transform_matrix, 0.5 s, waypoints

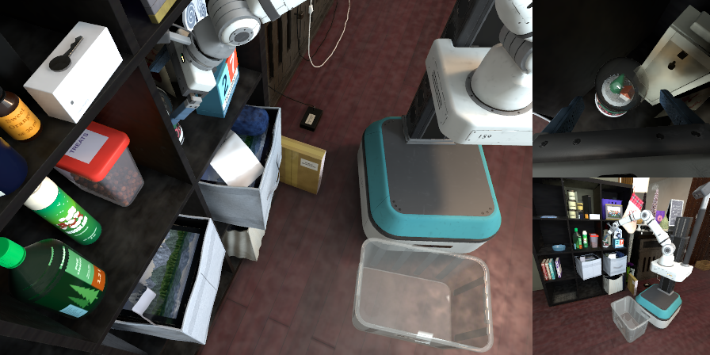R 242 -763 893, 7 -70 -71, -89 -37 27, 110. Camera 736 -510 1438, -49 -7 -87, -6 100 -5
matrix: 0.448 -0.891 0.073 0.242 -0.615 -0.366 -0.699 -0.763 0.649 0.269 -0.712 0.893; gripper: 0.110

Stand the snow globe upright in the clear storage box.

matrix: 0.448 -0.891 0.072 0.247 -0.615 -0.366 -0.699 -0.810 0.649 0.269 -0.712 0.847
